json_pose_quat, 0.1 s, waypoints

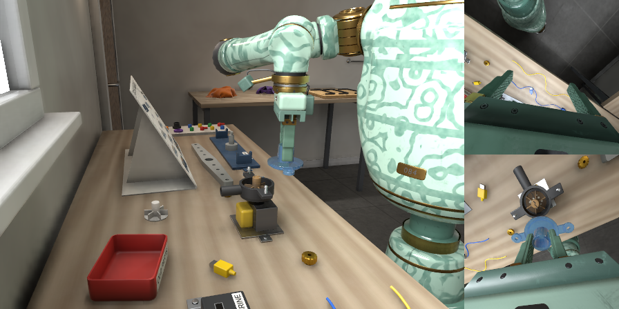R 365 -146 163, 0 0 -100, -61 -79 0, 31. L 319 249 286, -1 0 -100, -1 100 0, 110. Base. Camera 847 327 366, -57 -77 -30, -81 59 0
{"right": {"position": [0.365, -0.146, 0.163], "rotation": [0.001, 0.946, -0.323, 0.002], "gripper": 0.031}, "left": {"position": [0.319, 0.249, 0.286], "rotation": [0.006, 0.004, -1.000, 0.000], "gripper": 0.110}, "base": [0.000, 0.000, 0.000]}

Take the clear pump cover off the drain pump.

{"right": {"position": [0.343, -0.129, 0.145], "rotation": [0.001, 0.923, -0.385, -0.002], "gripper": 0.000}, "left": {"position": [0.320, 0.250, 0.286], "rotation": [0.002, -0.001, -1.000, 0.001]}}
